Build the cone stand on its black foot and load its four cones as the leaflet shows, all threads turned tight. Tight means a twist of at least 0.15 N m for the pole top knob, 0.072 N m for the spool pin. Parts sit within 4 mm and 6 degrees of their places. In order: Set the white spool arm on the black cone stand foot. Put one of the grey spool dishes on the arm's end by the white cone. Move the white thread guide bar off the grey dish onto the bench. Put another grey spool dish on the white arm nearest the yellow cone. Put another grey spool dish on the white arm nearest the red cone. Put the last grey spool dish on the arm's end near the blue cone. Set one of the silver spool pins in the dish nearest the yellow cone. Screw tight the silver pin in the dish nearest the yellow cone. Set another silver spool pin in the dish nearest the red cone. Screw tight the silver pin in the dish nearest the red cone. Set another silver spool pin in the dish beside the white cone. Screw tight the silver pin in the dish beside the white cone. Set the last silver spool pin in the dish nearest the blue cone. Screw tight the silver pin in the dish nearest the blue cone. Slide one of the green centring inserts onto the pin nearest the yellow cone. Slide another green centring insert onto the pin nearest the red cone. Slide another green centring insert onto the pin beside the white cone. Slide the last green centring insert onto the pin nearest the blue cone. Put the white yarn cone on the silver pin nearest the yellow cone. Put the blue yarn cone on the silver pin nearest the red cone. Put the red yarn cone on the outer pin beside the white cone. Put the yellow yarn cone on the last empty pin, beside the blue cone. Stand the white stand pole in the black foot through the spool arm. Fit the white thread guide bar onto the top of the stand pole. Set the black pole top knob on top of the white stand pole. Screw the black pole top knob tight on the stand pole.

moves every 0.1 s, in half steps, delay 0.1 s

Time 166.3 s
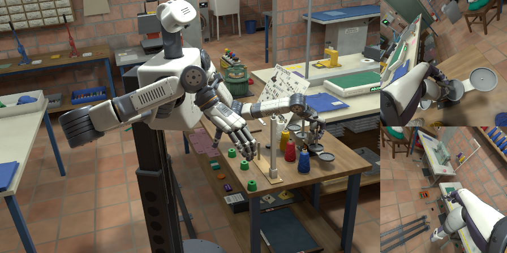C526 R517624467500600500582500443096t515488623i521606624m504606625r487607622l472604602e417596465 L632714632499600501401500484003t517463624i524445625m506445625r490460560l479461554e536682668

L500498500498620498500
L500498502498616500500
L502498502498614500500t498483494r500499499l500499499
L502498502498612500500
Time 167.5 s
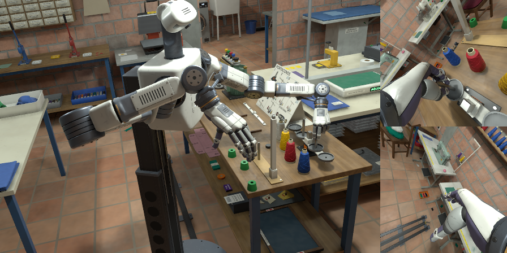C526 R517624466500600500582500443096t515488623i521606624m504606625r487607622l472604602e417596465 L632714632500600500530500595003t516463625i524445625m506445625r490458556l478458551e565656668

hold
L500498500500496500500t499491497i498505498m500505498
L500498500500492500500t500499500i500501500m500501500
L500498500500482500500t500502500i500498500m500498500
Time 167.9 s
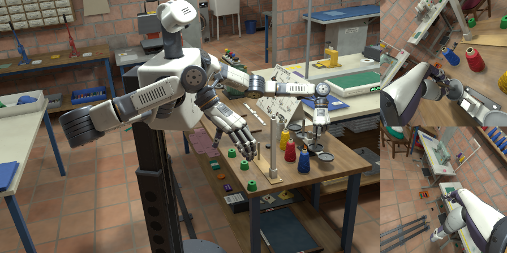C526 R517624467500600500582500443096t515488623i521606624m504606625r487607622l472604602e417596465 L632714632500600500529500596003t516463625i524445625m506445626r490458556l478458551e565656668

L500498500500470500500t500504500i500496500m500496500
L498500500500438500500t500505499i500493500m500493499r500501502l500501501
L498502500500404500500t499505499m500493499r500501504l500502504
L498502502500384500500t499502500i500497500m500496500l501503504
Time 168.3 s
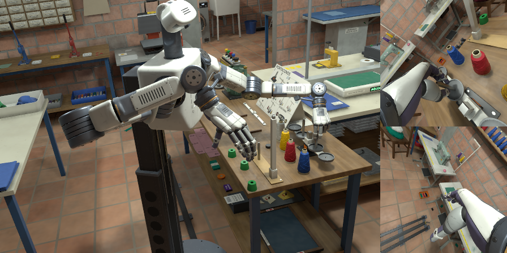C526 R517624466500600500582500443096t515488623i521606624m504606625r487607622l472604602e417596465 L632714632500600500500500600013t516468624i524439626m506440625r490459557l478459551e555663676

L498498498498382500500m500499500r500501507l501501505e414552543
L500498498498384498500i499500500e423558510
L499500496500384500500t500499500l500500502
L502502500500382500500r500500502l500500502e448558461
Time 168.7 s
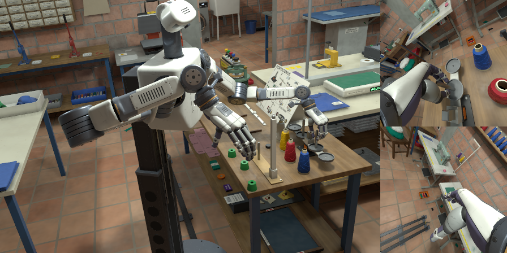C526 R517624467500600500582500443096t515488623i521606624m504606625r487607622l472604602e417596465 L632714632500600500429500570017t515469625i524437626m506437625r490460564l479460557e540673681

L502502500500380500500
L500502500500378500500r500500501l500500502
L500500500502378500500
L500500498502376500500
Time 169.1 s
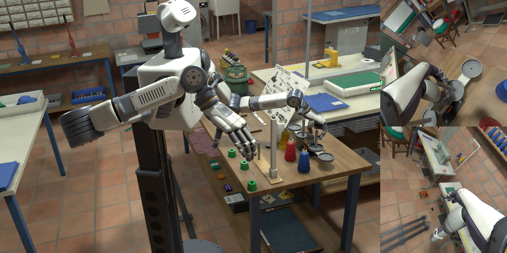C526 R517624467500600500582500443096t515488623i521606624m504606625r487607622l472604602e417596465 L632714632500600498400500498016t515469625i524437626m506437625r490460566l478461559e535683666

L502500498502376502500l501500501
L502502498503376504500e546492388
L500502498503378504500
L500500500502378502500
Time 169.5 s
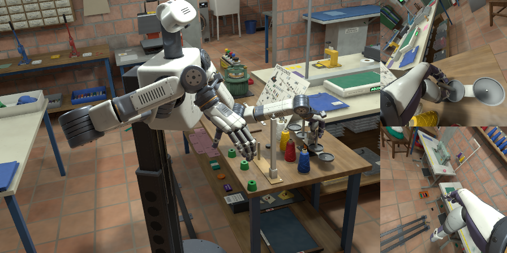C526 R517624466500600500582500443096t515488623i521606624m504606625r487607622l472604602e417596465 L632714632501600498433499425016t515469625i524437626m506437625r490460566l479461560e542683644

L500500498502380502500
L499498496503416504500
L497498494503458504500
L498500498
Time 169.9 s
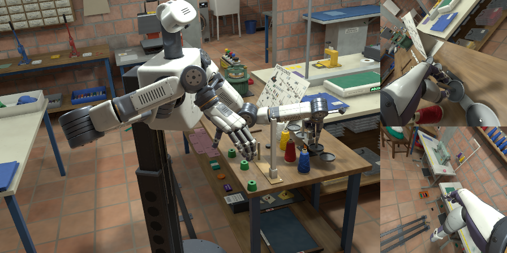C526 R517624466500600500582500443096t515488623i521606624m504606625r487607622l472604602e417596465 L632714632501600499494499400016t515469625i524437626m506437625r490460566l479461560e551676630

hold
hold
L502500498500504500500t500494500i500506500m500505500
L502502498500508500500
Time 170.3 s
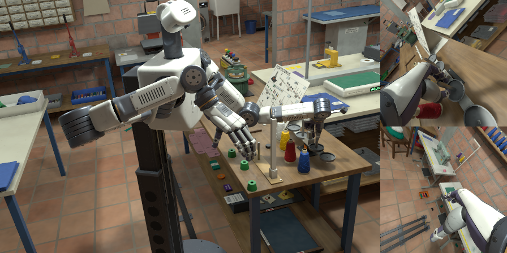C526 R517624467500600500582500443096t515488623i521606624m504606625r487607622l472604602e417596465 L632714632500600500496500400016t515469625i524437626m506437625r490460566l479461560e552675630

L502502498500510500500i500506500m500505500
L500502500500508500500t500500499i500507500m500505500
L500502500500508500500i500501499m500505500
L500502500500510500500m500505500
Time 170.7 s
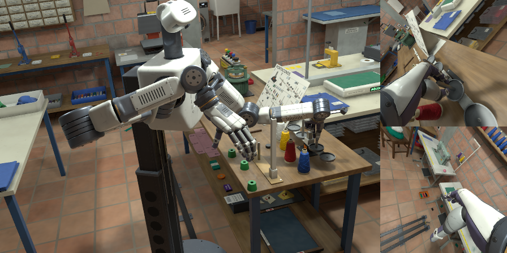C526 R517624467500600500582500443096t515488623i521606624m504606625r487607622l472604602e417596465 L632714631500600500491500400007t515466625i524443627m506444625r490460566l479461560e550676631

L502502498500518500500t500499500i499503499m500501500
L502500498500530500500t501492498i499508498m500501498r500500499l500500499e485516527
L500500500500562500500t501488497i498510498m500503498r500500497l500500497
L500500500500594500500t501488496i498510497m500505497
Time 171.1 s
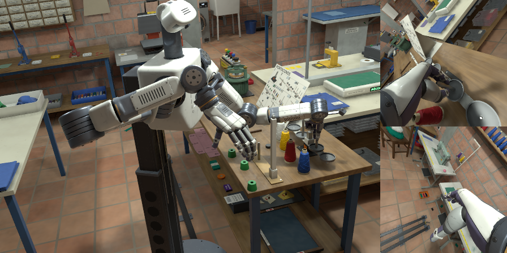C526 R517624466500600500582500443096t515488623i521606624m504606625r487607622l472604602e417596465 L633714631500600500475500403005t515465624i524444626m506445625r490460565l479461559e547680636

L500500500500614500500r500500497
L500500500500618500500t502487496i498510497m500506497r500500497l501499498e450522613
L500500500500620500500t502489497i498508497m500505498l501499498
L500500498498620500500t502487496i497509497m499506497r500500497l501499498
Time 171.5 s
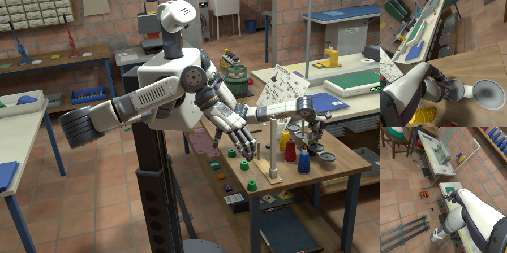C526 R517624467500600500582500443096t515488623i521606624m504606625r487607622l472604602e417596465 L633714632500600500416500446003t515464624i525446626m506446625r491460562l479460556e538685657

L500500498498618500500t502486495i497510496r500500497l500500498
L498500498498620500500t502484494m499507496l500500498
L498500498500618498500r499499497l500500498
L500500498498614500500l500500498
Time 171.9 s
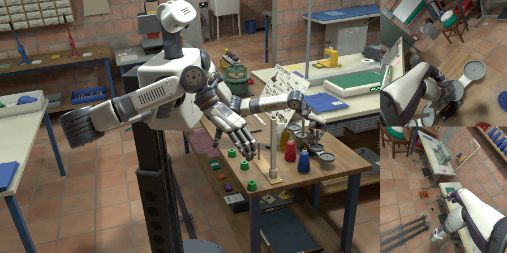C526 R517624467500600500582500443096t515488623i521606624m504606625r487607622l472604602e417596465 L632714631500600500403500524002t514464624i524446626m505446625r491460559l479460553e537678677

L502500500498612500500l500499498
L502500500498612500500
L502500500498616500500r500498499l500499499
L500500498498618500500
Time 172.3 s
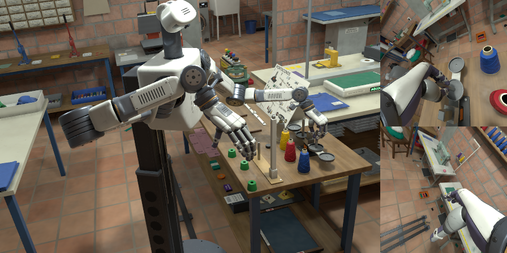C526 R517624467500600500582500443096t515488623i521606624m504606625r487607622l472604602e417596465 L632714632500600500446500584002t514464624i525446626m505446624r490459557l478459551e548667681

L500500498500620500500
L500498498500618500500
L500498498500586500500
hold
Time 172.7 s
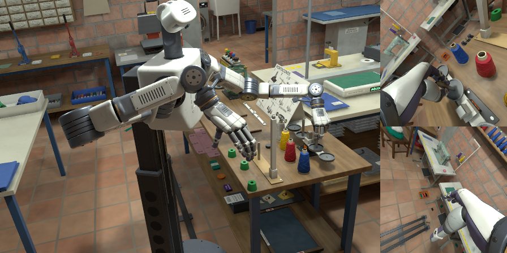C526 R517624467500600500582500443096t515488623i521606624m504606625r487607622l472604602e417597465 L633714632501600500520500598002t514463624i525446626m505446625r490458556l478458551e564657669

L497498496500510502500
hold
Lt502489497i497508497m500504498
L500498498t502490497
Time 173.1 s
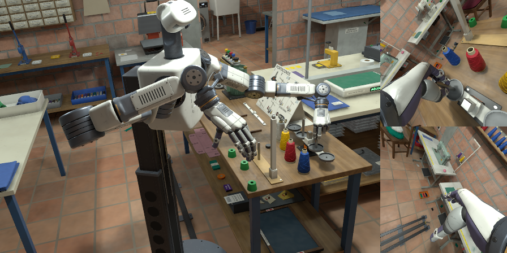C526 R517624467500600500582500443096t515488623i521606624m504606625r487607622l472604602e417597465 L632714632500600499529500596002t514464624i525446626m505446625r490458556l478458551e565656667

Lt502492498i498507498m500503499
L500498500500498500500t501496499i500503499m500501499
L500498500500494500500t500500499i501499500m500499500
L500500500500484500500t500502500i500496500m500497500
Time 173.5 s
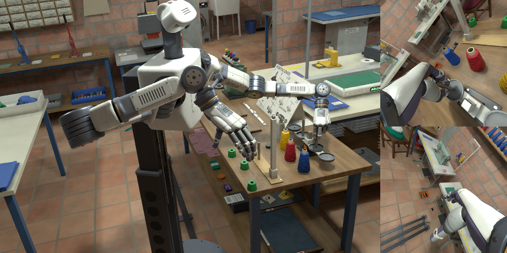C526 R517624467500600500582500443096t515488623i521606624m504606625r487607622l472604602e417597465 L633714631500600500529500596004t514465624i525446626m505446625r490458556l478458551e565656667

L500500500500472500500t500504500i500495500m500495500
L500500500500440500500t501505500i500490500m500493500r500502503l500501501
L500500500500406500500i499494499r500502506l501502505
L498502502500386500500t501500500i499497499m501497500r500502506l500501504
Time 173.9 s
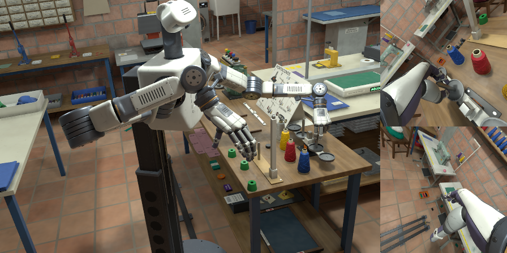C526 R517624466500600500582500443096t515488623i521606624m504606625r487607622l472604602e417596465 L633714631500600500501500600015t515470624i525438626m505440625r490459557l478459551e556663675

L498500500500384498500r500500503l500501503e411554547
L498500498500386498500r500500502l500500502e421560513
L499500496498384500500r500500502
L500500498498380500500e445558466
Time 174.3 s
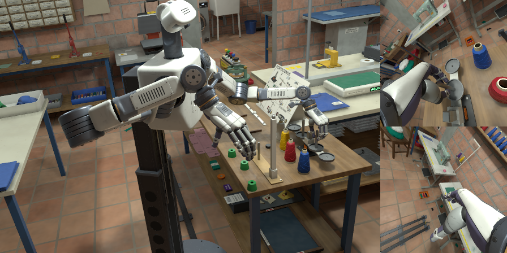C526 R517624467500600500582500443096t515488623i521606624m504606625r487607622l472604602e417596465 L632714632500600500438500579016t515469624i524437625m506438625r490460562l478460555e544670681

L502500500500378500500r500500502l500500502
L500502500502378500500r500500502
L502502500502378500500r500500502
L500502500502378500500l501500501
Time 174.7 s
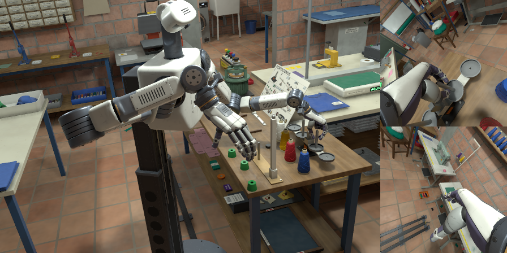C526 R517624467500600500582500443096t515488623i521606624m504606625r487607622l472604602e417596465 L632714631500600499401500510016t515469624i524437625m506438625r490460565l478460558e536681671

L502500500502378502500
L500502498501376504500l501500501e544490390
L499500496501376504500l500501501e561472401
L500500500502376502500
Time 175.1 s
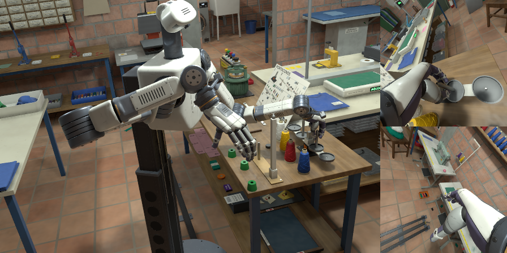C526 R517624466500600500582500443096t515488623i521606624m504606625r487607622l472604602e417596465 L633714631501600498432499427016t515469624i524437625m506438625r490460566l479460559e542683645

L500500498503380504500
L499500496503412504500
L497498494503456504500
L498500498502488502500
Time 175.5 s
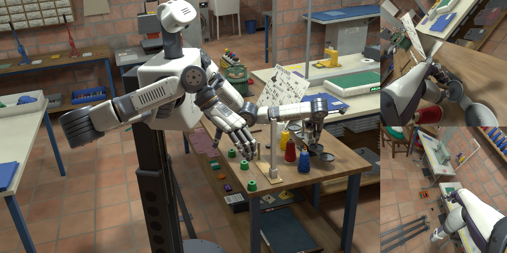C526 R517624466500600500582500443096t515488623i521606624m504606625r487607622l472604602e417596465 L633714631501600499494499400016t515469624i524437625m506438625r490460566l479461560e552675631

hold
hold
L500500498500504500500t500496500i500504500m500504500
L500500498500506500500
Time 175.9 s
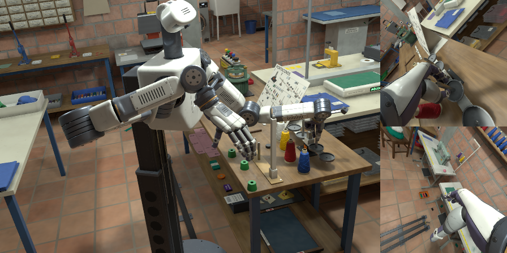C526 R517624467500600500582500443096t515488623i521606624m504606625r487607622l472604602e417596465 L632714631501600500496500400016t515469624i524437625m506438625r490460566l479461560e552675631

L500500500500508500500t500496500i500505500
L500500502500510500500t500496500i500505500m500504500
L498500502500510500500t500496500i500505500m500504500
L498500500500510500500t500501500i500505500m500499500
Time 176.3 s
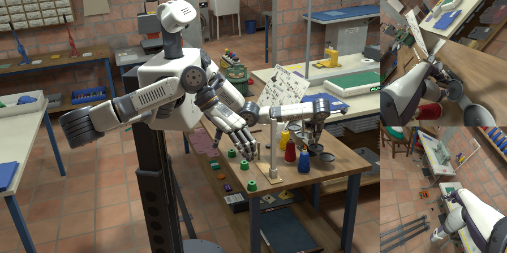C526 R517624467500600500582500443096t515488623i521606624m504606625r487607622l472604602e417596465 L633714631501600500490500400007t515465625i524443625m506443625r490460566l479461560e551676632

L498502500500516502500t500498500i500501500m500501500
L500502500500530500500t500491497i499503498m500503498r500500499l500500499
L500502500500562500500t501485495i498505497m499507497r500500497l501500497e466528555
L500500502500594500500m499505498
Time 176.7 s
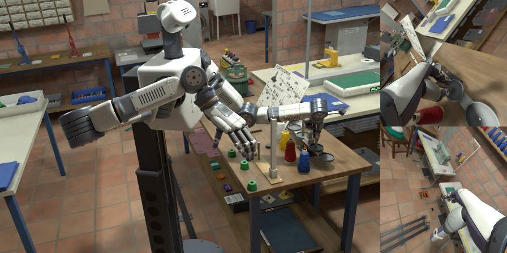C526 R517624466500600500582500443096t515488623i521606624m504606625r487607622l472604602e417596465 L632714631500600500475500403005t516465625i524445625m507443625r490460565l478461559e547680637

L500500502500614500500i499506498m499506498r500500497l501499497
L498500502500618500500t500486495m500506497r500500497l501499497
L498500502500620498500t500484495i499508498m500507497e460504622
L500500502500622498500t500484494i498508497r500500497l500500498
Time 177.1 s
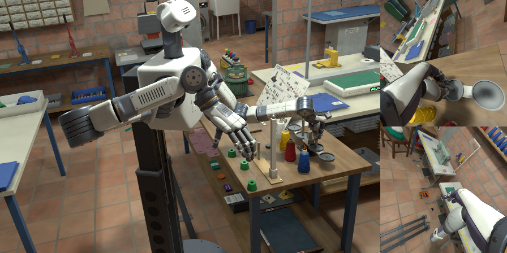C526 R517624467500600500582500443096t515488623i521606624m504606625r487607622l472604602e417596465 L632714631500600500416500445003t516463624i524445625m506444625r490460561l479460555e538684657

L500500500498622500500i498507497r500500497l500500498
L500500500498620500500l500500498
L500500500498618500500
L502500502498614498500t499485494m500508496r500499498l500499499
